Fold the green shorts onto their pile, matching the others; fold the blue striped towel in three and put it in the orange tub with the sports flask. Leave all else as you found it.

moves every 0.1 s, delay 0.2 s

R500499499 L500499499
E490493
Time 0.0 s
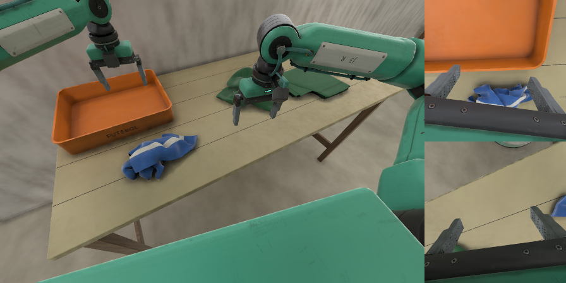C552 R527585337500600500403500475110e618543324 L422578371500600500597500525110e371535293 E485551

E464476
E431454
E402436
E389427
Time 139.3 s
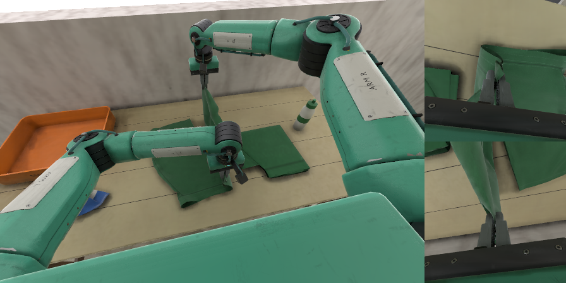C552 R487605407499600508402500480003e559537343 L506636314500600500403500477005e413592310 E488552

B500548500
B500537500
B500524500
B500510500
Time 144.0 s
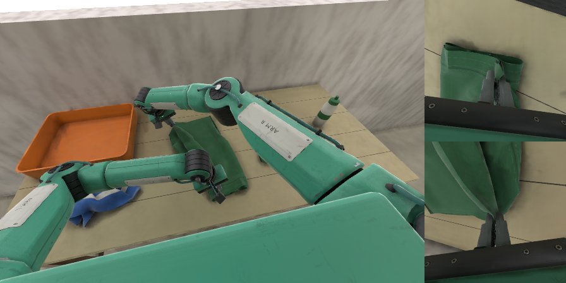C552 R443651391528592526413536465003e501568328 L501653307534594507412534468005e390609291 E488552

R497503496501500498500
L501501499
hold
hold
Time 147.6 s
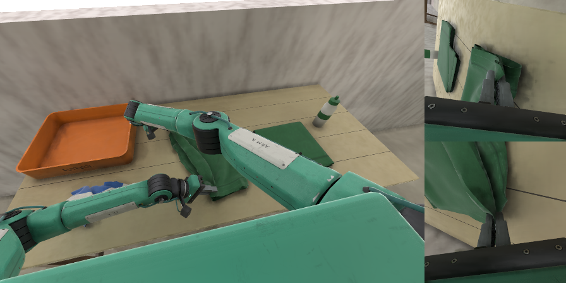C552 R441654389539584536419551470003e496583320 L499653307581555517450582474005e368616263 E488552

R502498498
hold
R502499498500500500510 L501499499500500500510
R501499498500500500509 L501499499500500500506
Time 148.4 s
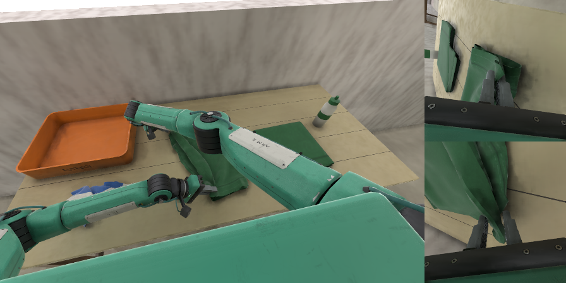C552 R441654389539585536419551470025e496583320 L498653306581555517450582474005e367616263 E488552

hold
L501499499
hold
hold
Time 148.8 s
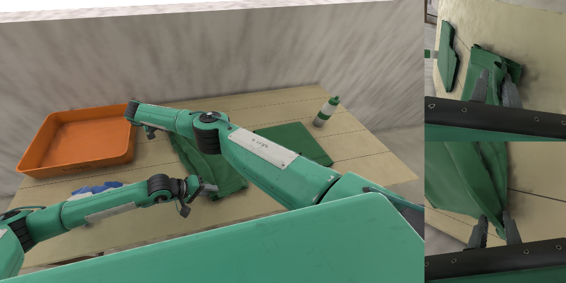C552 R441654389539585536419551470025e496583320 L498653306581555517450582474022e367616263 E488552

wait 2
R498492494 L492497497500500503500
R494485489 L482495495499501505500
R492482487 L478493494499501505500e483480498
R493483488 L480494495499500504500e484481498
R496489493 L488496496499500503500e491489499
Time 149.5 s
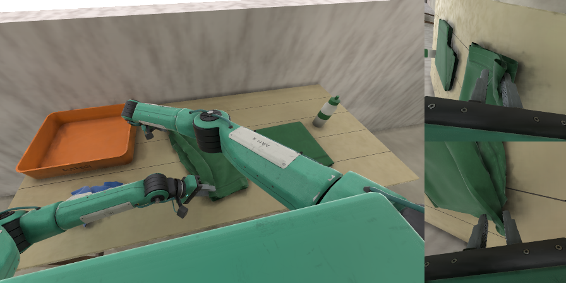C552 R439651387539585536419551470025e496582321 L494652306580558517447580473022e364614262 E488552

R500495497
hold
L502499500
hold
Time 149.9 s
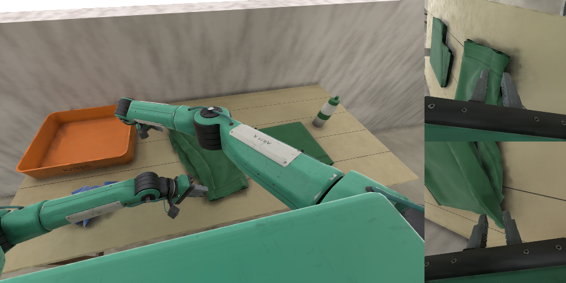C552 R437647384539585536419551470025e496580322 L488651304577562516443578472022e360609261 E488552

hold
hold
R502498499500500501500 L501498499500500501500
R504492499500501502500 L498493500499500504500
R508485499499502504500 L496487502498500508500
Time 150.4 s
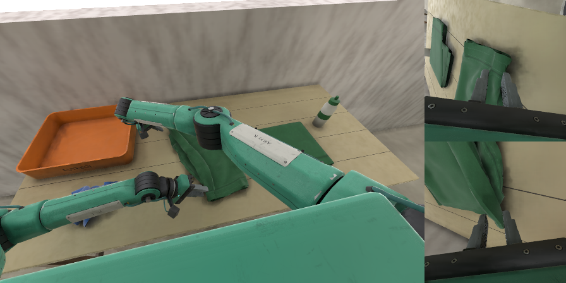C552 R437647384539585536419551470025e496580322 L489651305577562515443578472022e360609261 E488552

R512478500498503506500 L493482505498500512500
R515474501497503508500 L491479506497500514500
R517473501497503509500 L490477507496500515500
R517475501496504509500 L491479507496499516500
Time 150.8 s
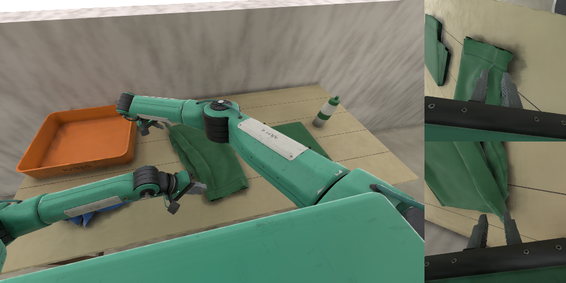C552 R439641384536587534416546471025e504578328 L486646306570570514436571471022e361606265 E488552

R519477501496504508500 L491481508497499516500e510476532
R520480501497504507504 L492483508497500516503
R522483501497504507500 L494485510497500513500
R524486500497505506509 L496487510497499510504
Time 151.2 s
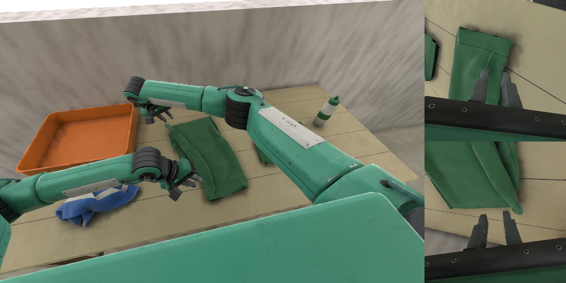C552 R446631385526592528410533474025e519574336 L482638309553584511422553467022e364597277 E488552

R526488500497505504500 L496489511498499508500
R527489499497505504506e526504506 L497489512499499507504
R529489498497506504500 L497489512499499506500
R532490497497506503505 L497490513498499506504
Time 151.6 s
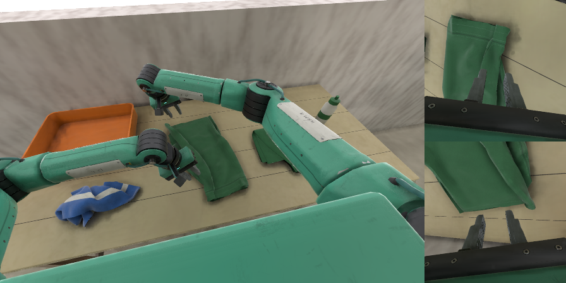C552 R457624386519595523405524479040e536573341 L478632314537593508414537464032e369588288 E488552

R533490496497506503500 L497490513498499506500
R535490495497506504506 L497490514499499506503
R537490494497506504500 L497491515499499506500
R539491494497506503505 L497491515499499506504
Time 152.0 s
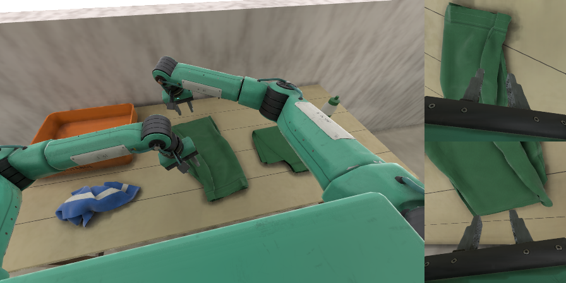C552 R470620384515597518402518487051e551574343 L477628320529596506412529462039e372583293 E488552

R540492493496506503500 L497491516499499506500
R541492492496506503506e542494497 L496492516499498505504
R543493491497505503500e544492495 L496493516499498505500
R545492490497506503505 L496493516498499506504
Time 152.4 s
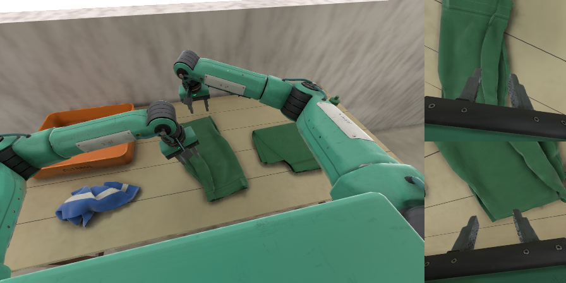C552 R484617382512598513401513494056e564575342 L475624326521598505411521460043e375580296 E488552

R546494489497506504500 L497494517498499506500
R548495489497506504505 L497495519499499506503
R550496489497506503500 L497496519499499506500
R551496488496506503506 L496496519499499506504
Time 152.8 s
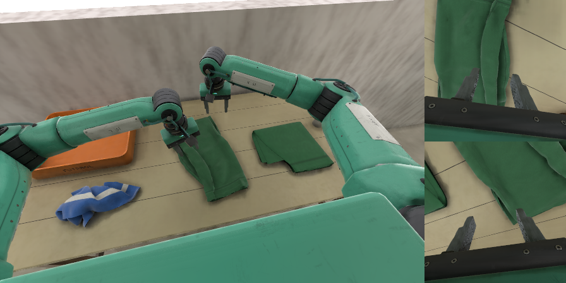C552 R503615378507599508400507502067e584573338 L474622333513599503410513458051e379576300 E488552

R552497488496505503500 L496496519499499506500
R552497488497505503500 L497497519499499505500
R542498489498505503500 L497498516499499504500
R530499492498503502500 L497499511500499503500
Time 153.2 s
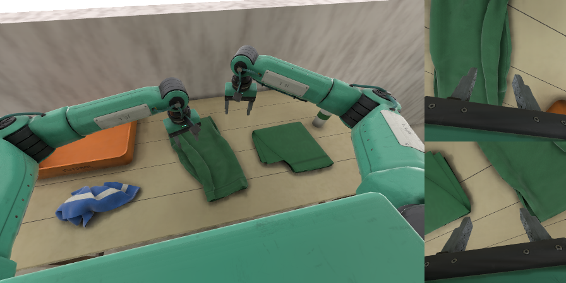C552 R527614373502600502401502511078e609573326 L472620343504600501410503456058e385572305 E488552

R514499496 L498499505
R503499498500501500503
L499499499500500500500
R499499498500500499500
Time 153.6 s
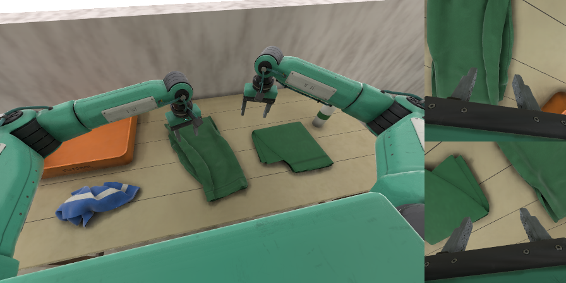C552 R538614371499600501401499514078e616573321 L471620348500600500410500456058e387571307 E488552

R500499498
hold
hold
hold
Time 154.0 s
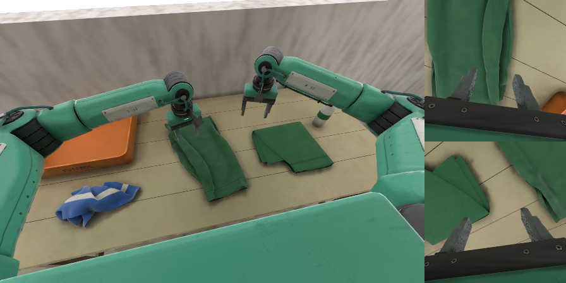C552 R538614371500600501401500515081e616572321 L471620348500600500410500455058e387570307 E488552

hold
hold
R497499499 L498499499
L497499498
R497499499
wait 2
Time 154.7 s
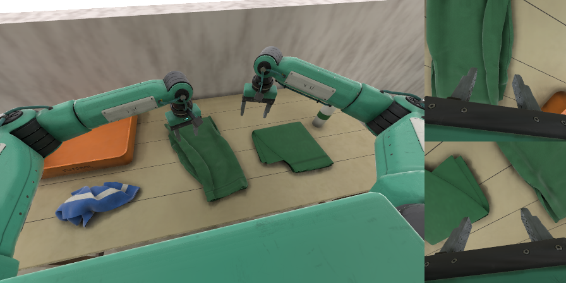C552 R537614371500600501401500515081e615573322 L471620347500600500410500456058e387570306 E488552

hold
L506506501500499500493
L513513502500499500478
L519521503500498500500
